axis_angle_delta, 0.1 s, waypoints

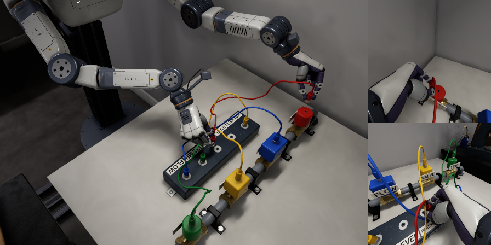R 761 35 97, 40 45 -80, 75 -67 0, 3, tips 14 34 124, 16 59 125, 7 45 63, -10 43 56, -22 42 51. L 859 340 186, 50 -32 -81, -59 -81 -4, 4, tips 16 -33 125, 16 -59 126, 6 -45 62, -11 -43 56, -22 -42 51. Base. Camera 1125 -356 807, -51 39 -76, 61 79 0

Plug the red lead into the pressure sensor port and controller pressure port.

right position: 1.1 1.2 -0.6; rotation: -0.70 -0.68 0.20 0.7; gripper: 0.0; thumb: 0.2 1.3 -0.4; index: 0.2 -1.4 -0.5; middle: 0.0 0.0 0.0; ring: 0.0 0.0 0.0; little: 0.0 0.0 0.0
left position: 1.4 -1.5 -0.4; rotation: 0.95 -0.32 0.02 3.6; gripper: 0.0; thumb: 0.2 -1.5 -0.4; index: 0.3 1.5 -0.5; middle: 0.0 0.0 0.0; ring: 0.0 0.0 0.0; little: 0.0 0.0 0.0
base: 0.0 0.0 0.0
